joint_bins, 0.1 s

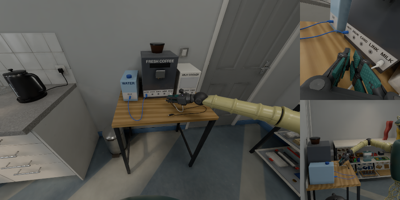R joints 95 62 78 113 92 16 -3, 809 -154 82, 57 72 -40, 78 -62 0, 12. Torso joints 525. Camera 139 0 540, 82 0 -57, 1 -100 0

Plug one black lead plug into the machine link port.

129 128 132 131 100 133 161 0 117
